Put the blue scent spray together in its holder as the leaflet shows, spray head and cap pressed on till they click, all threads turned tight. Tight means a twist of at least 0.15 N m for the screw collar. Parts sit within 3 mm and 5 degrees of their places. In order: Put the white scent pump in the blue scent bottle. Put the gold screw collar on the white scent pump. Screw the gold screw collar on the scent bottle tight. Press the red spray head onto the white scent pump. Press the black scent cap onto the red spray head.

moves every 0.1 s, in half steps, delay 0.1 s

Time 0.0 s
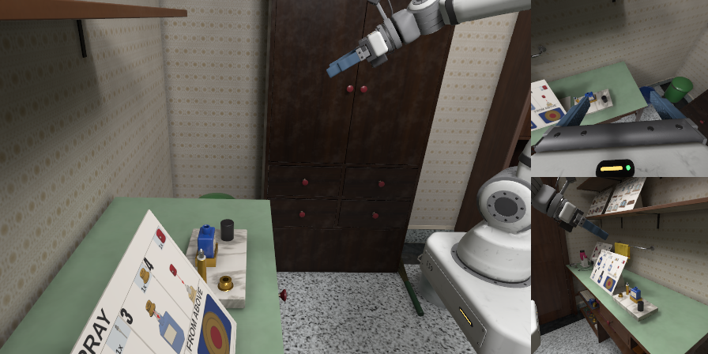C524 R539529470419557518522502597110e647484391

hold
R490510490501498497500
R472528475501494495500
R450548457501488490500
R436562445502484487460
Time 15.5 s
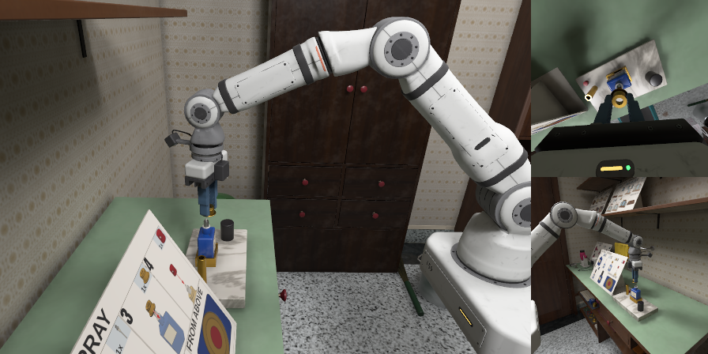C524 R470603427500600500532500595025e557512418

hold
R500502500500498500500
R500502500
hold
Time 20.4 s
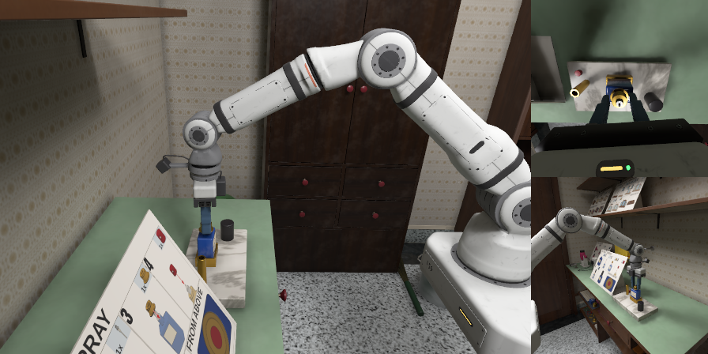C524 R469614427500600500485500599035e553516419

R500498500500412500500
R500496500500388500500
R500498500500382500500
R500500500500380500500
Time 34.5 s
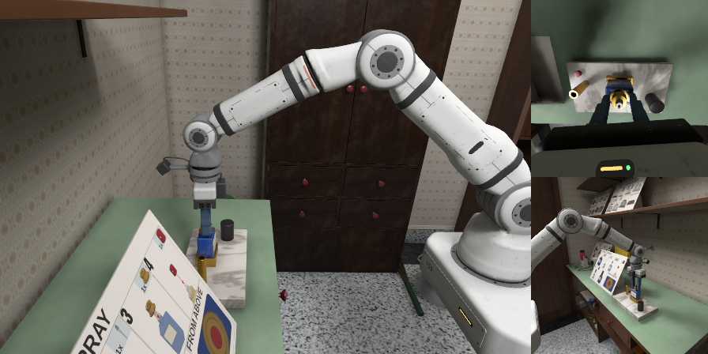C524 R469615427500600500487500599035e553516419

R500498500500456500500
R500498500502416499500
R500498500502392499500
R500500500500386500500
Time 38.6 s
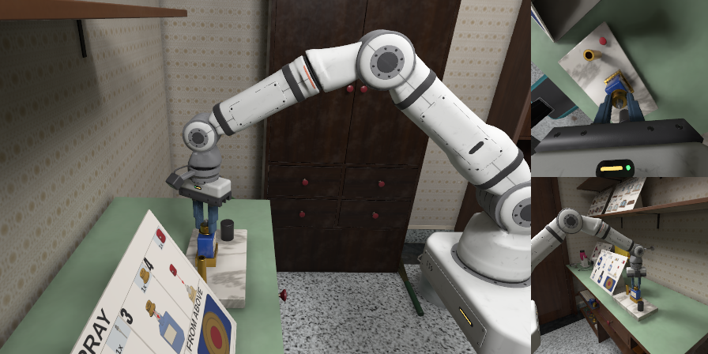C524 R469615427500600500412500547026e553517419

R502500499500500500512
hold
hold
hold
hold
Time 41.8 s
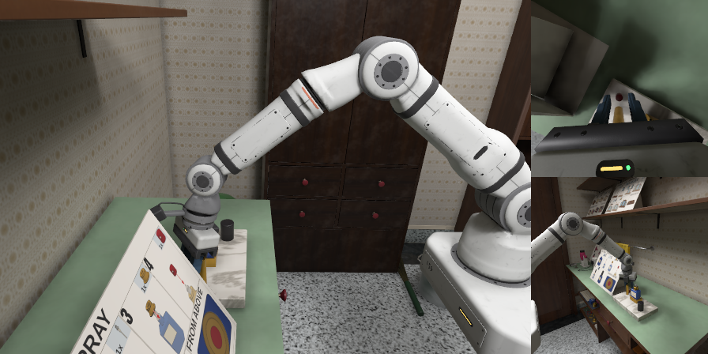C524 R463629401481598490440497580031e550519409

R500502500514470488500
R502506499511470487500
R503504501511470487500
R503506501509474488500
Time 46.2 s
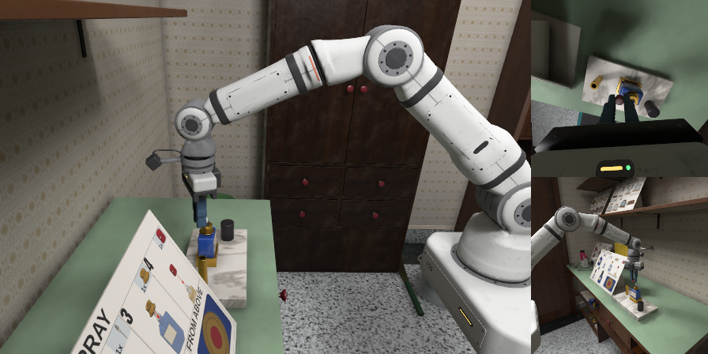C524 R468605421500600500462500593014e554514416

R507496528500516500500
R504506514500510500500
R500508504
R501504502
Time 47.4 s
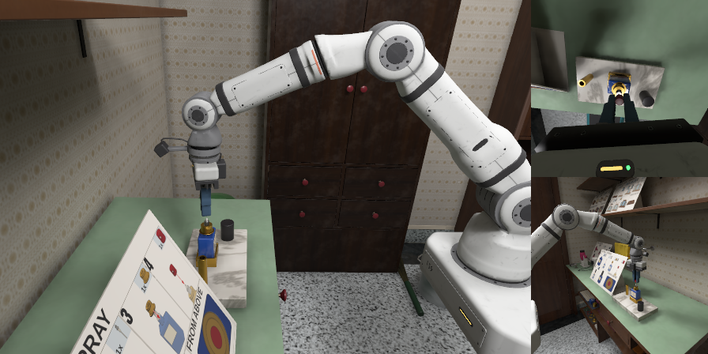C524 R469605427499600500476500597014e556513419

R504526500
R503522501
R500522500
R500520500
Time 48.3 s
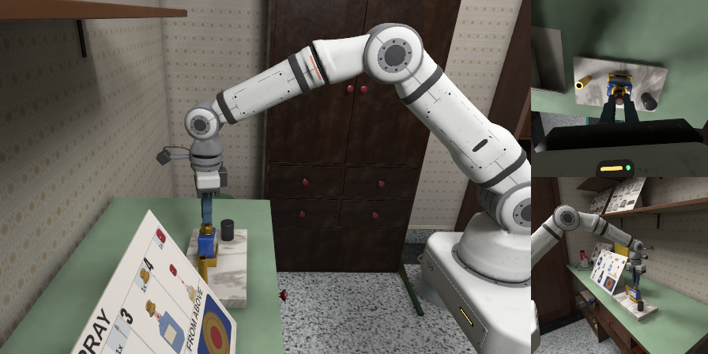C524 R470609427499600500476500597014e555514419

R501496502
R501490502
R501488502
hold
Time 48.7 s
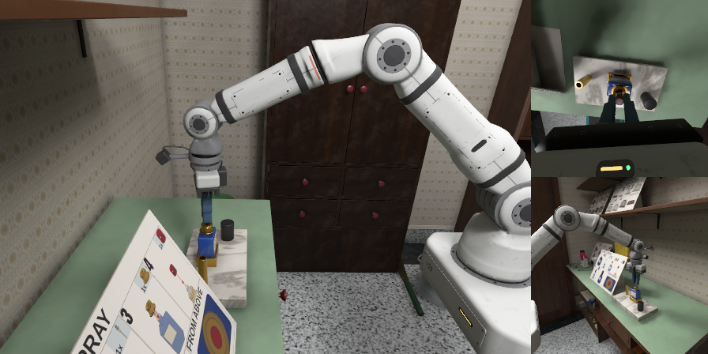C524 R470608427500600500476500597014e555514419

hold
hold
R502504499
R502508499500500500517
R500508500
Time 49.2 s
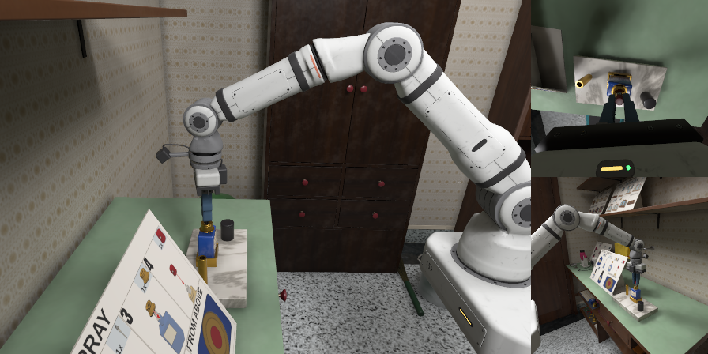C524 R470608427499600500476500597014e555514419

R500502500
hold
hold
hold
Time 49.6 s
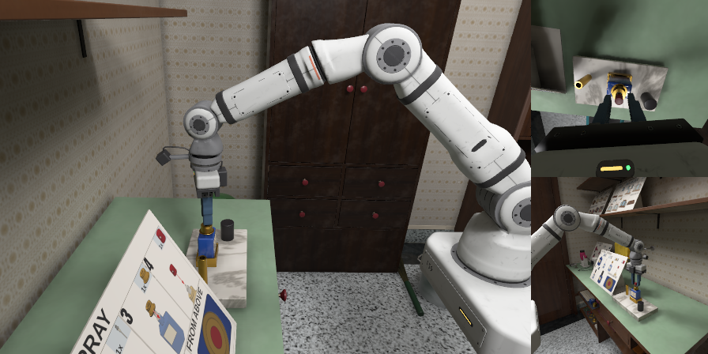C524 R470609427500600500476500597031e555514419

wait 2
R499470503497498511521
R501442509493496520500
R513438534490492531500
R525470559488492535500
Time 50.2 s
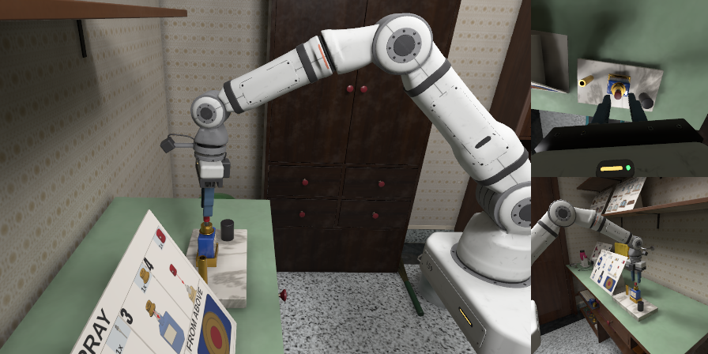C524 R471600430488599496473501596041e562507421

R531520572487492538500
R530558571487492538500
R523580560490492534500
R518580552491492533500
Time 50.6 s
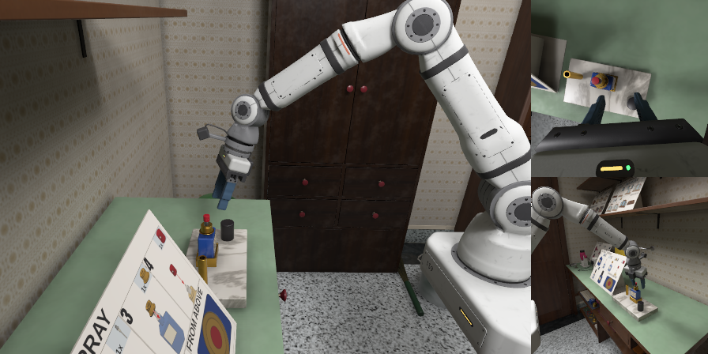C524 R476609443464592486467502594052e570502430

R515564538494494526500
R512546525497496518500
R504526511497498511500
R503516505
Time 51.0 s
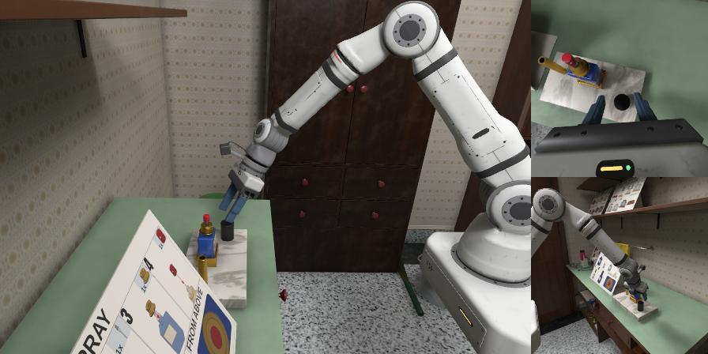C524 R478619449452586482464500593052e568505435

R499506503499500503500
R500502500
R500502500
hold
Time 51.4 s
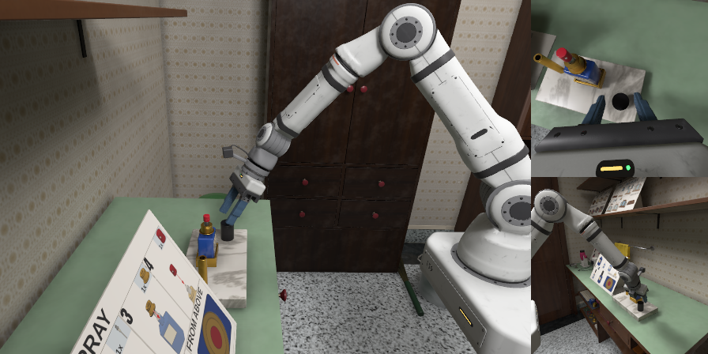C524 R478620450451585481464500593052e568505436

hold
hold
R498526501
R497550502
R498558501
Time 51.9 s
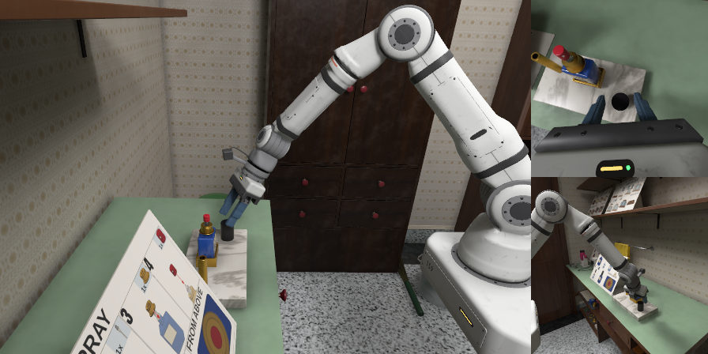C524 R478625450451585481464500593052e565508437

R500540500
R502520499
R500508500
hold
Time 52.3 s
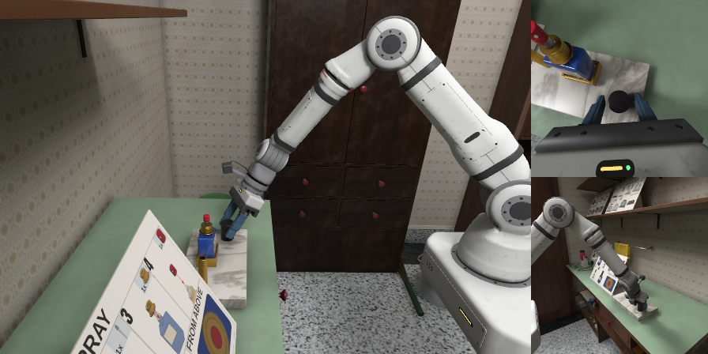C524 R478631450451585481464500593052e563511438

R500500500500500500460
R500500500500500500460
R500500500500500500460
R502498499500500500460
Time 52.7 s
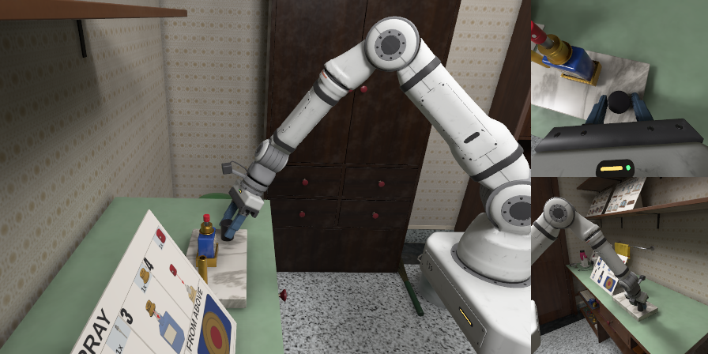C524 R478631450451585481464500593035e563511438

R502498499500500500465
hold
R500500500
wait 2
R500472500500502500500
R498442497500504500500
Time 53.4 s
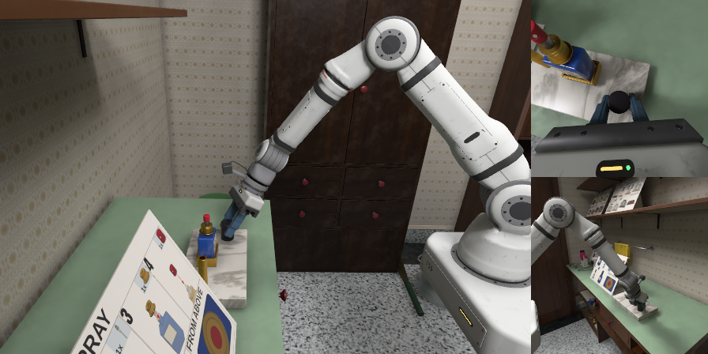C524 R478630450451585481465500594035e563510438

R496410489501506502500
R490398478500506500500
R482396462500508500500
R477402449500508500500
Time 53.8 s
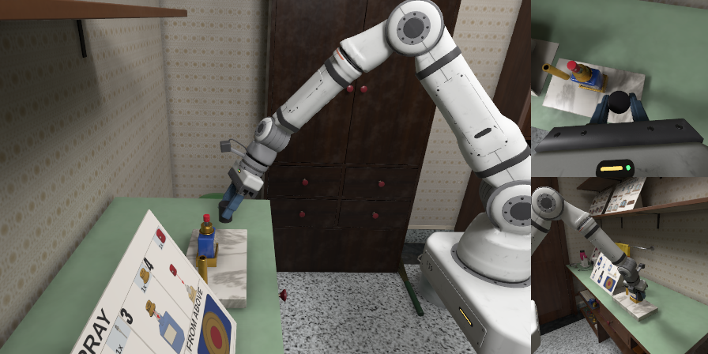C524 R476613447450585483468500595035e570503434

R469418430500508500500
R464436422500506500500
R469464430500506500500
R477484449
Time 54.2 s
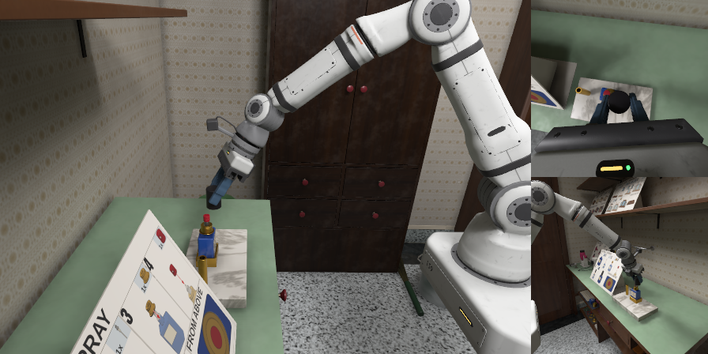C524 R470597431449585487474499596035e575497423

R487498470
R493502483
R498502492
R498502497
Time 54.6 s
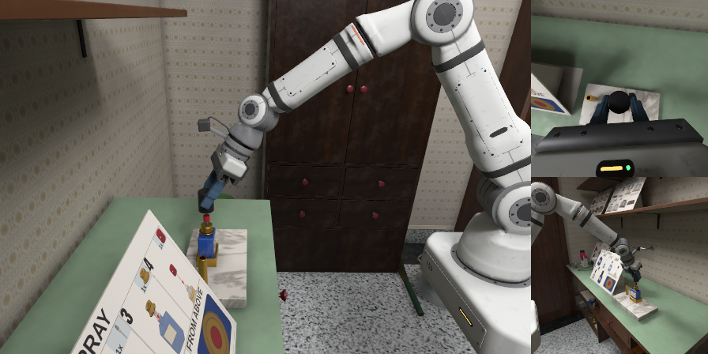C524 R468597427449585487474500597035e574497421

R499502498500502500500
hold
hold
hold
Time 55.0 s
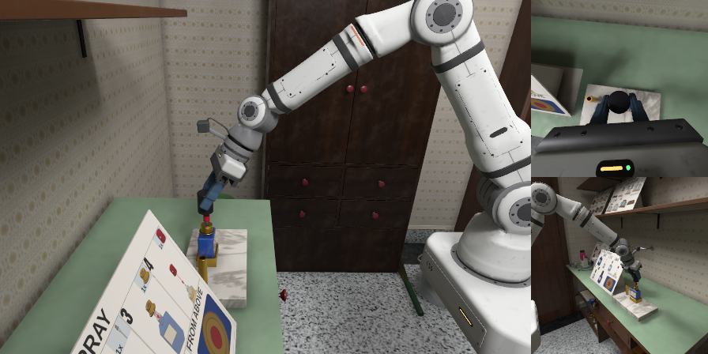C524 R468598427449585487475500597035e574497421

hold
R502518499
R503536498
R503544498
R502538499
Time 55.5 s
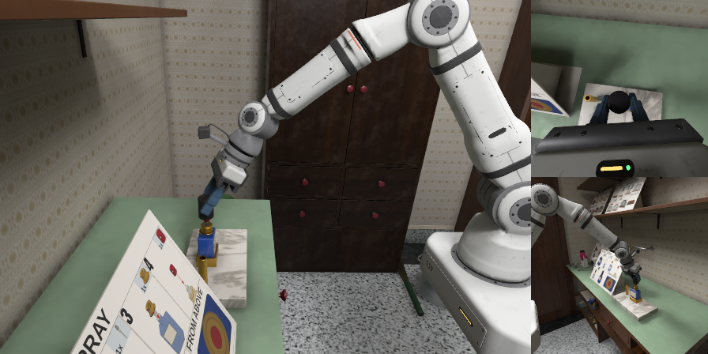C524 R468602427449585487475500597035e573498421

R502528499
R500524500
R500522500
R500528500
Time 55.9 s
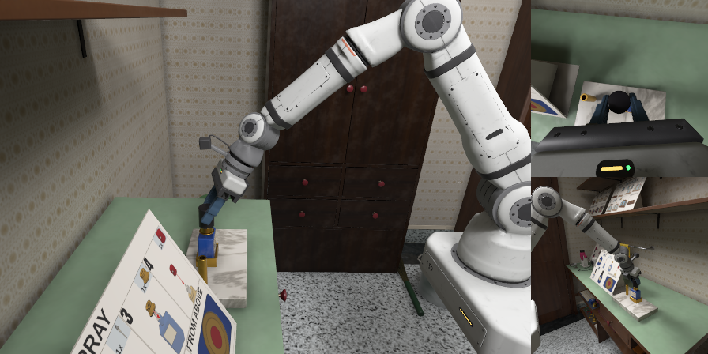C524 R468608427449585487475499597035e569501422

R500526500
R502520499
R502520499
hold
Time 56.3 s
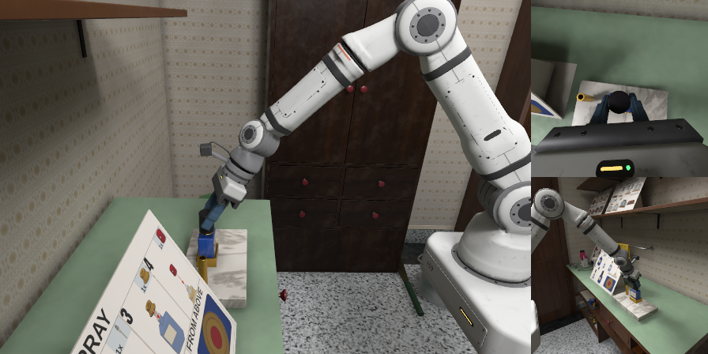C524 R468611427448585487475499597035e568502422

hold
R501510497
R501502497
R501494497
R501490497
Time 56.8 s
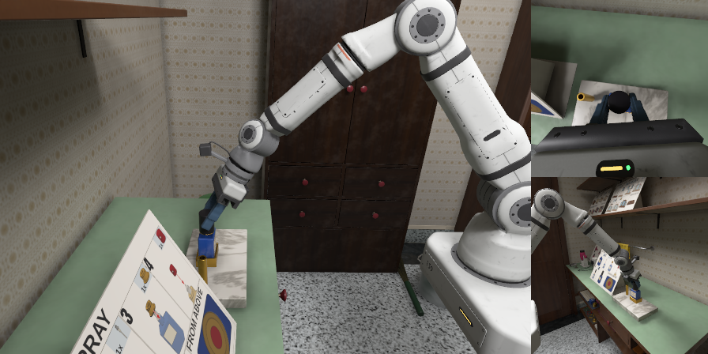C524 R468611427449585487475499597035e568502422

R500488500
hold
R500494500498500501500
hold
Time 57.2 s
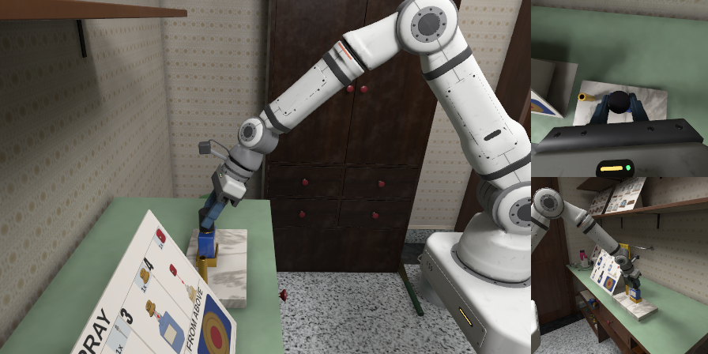C524 R468609427449585487475499597035e569501422

hold
hold
R502504499
R502510499500500500517
hold
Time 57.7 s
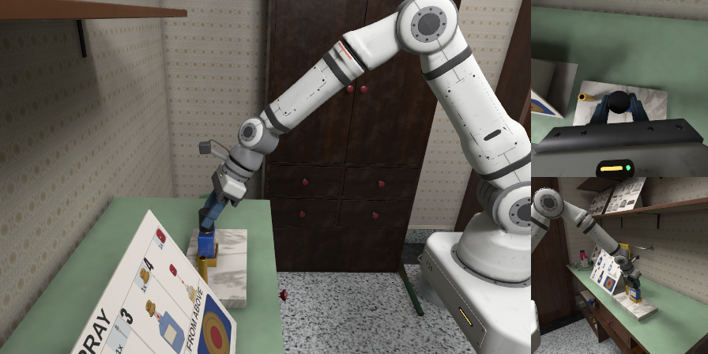C524 R468610427449585487475499597035e569501422

hold
R500500500
hold
hold
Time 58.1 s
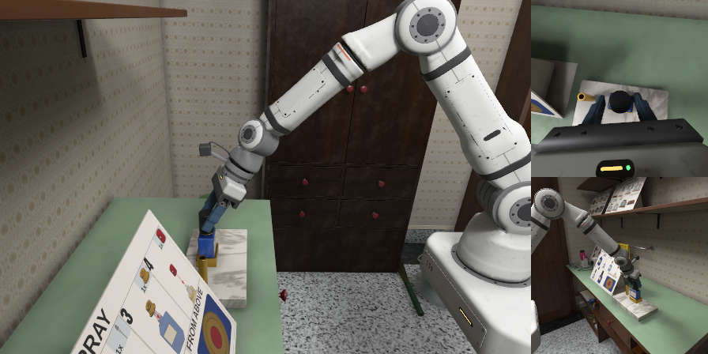C524 R468611426449585487475499597052e568502422

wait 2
R514480504
R526460506
R540434509
R545426511
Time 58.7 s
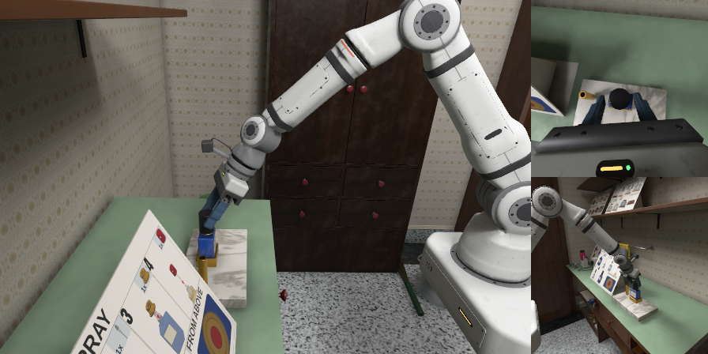C524 R471606427449585487475500597052e574497422

R541434511
R533450509
R516474504
hold
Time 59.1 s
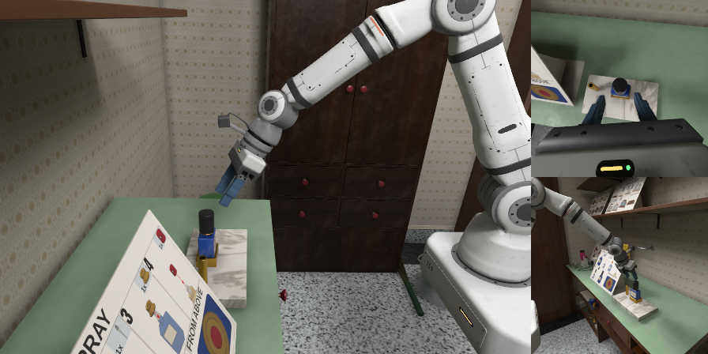C524 R479594429449585487475499597052e584491421

hold
hold
hold
hold
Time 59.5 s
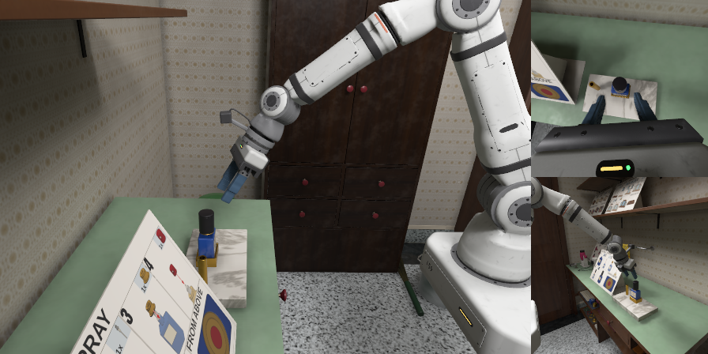C524 R479593429449585487475499597052e584492421

hold
hold
hold
hold
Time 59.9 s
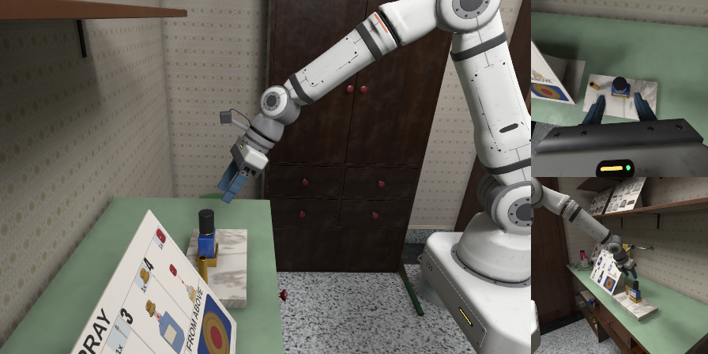C524 R479593429449585487475499597052e584492421

hold
hold
hold
hold
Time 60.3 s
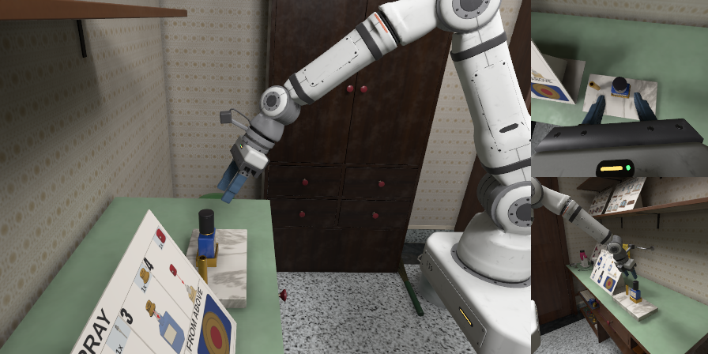C524 R479593429449585487475499597052e584492421

done
